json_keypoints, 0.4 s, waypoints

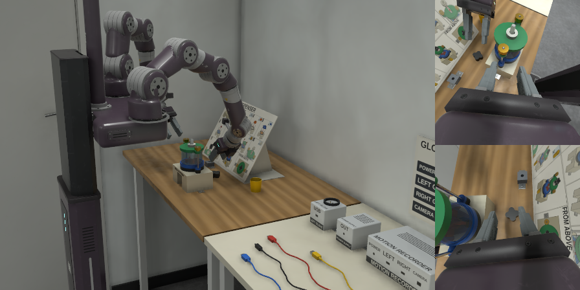R 432 94 96, -13 68 -72, 99 17 -2, 46. L 284 197 185, 20 -74 -64, -97 -26 0, 44. Base. Camera -436 -1794 803, 40 87 -30, 91 -42 0
{"right": {"points": [447.5, 11.7, 182.2, 399.3, 88.4, 96.8, 464.4, 99.5, 95.6]}, "left": {"points": [259.6, 285.6, 261.9, 252.7, 188.2, 185.1, 314.8, 205.1, 185.1]}, "base": [0.0, 0.0, 0.000]}

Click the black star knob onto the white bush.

{"right": {"points": [452.6, 12.5, 152.9, 404.9, 89.2, 67.2, 470.0, 100.6, 66.7]}, "left": {"points": [259.5, 285.5, 261.8, 252.7, 188.0, 185.0, 314.8, 204.9, 185.1]}, "base": [-0.1, 0.0, 0.000]}
